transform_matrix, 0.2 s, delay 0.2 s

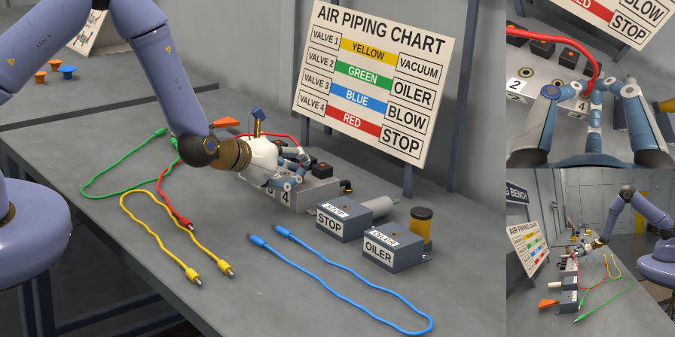R 666 99 77, 82 40 -41, 40 -91 -9, 9, tips 0 -14 147, 13 6 145, 4 9 140. Base. Camera 317 -1325 714, 16 90 -40, 98 -17 1
matrix: 0.407 0.397 0.823 0.666 0.087 -0.913 0.398 0.099 0.909 -0.090 -0.406 0.077; gripper: 0.009; thumb: 0.000 -0.014 0.147; index: 0.013 0.006 0.145; middle: 0.004 0.009 0.140
base: 0.000 0.000 0.000

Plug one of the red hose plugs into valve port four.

matrix: 0.416 0.396 0.819 0.668 0.095 -0.914 0.394 0.099 0.904 -0.086 -0.418 0.062; gripper: 0.032; thumb: 0.000 0.020 0.123; index: -0.023 -0.013 0.113; middle: 0.022 -0.013 0.115
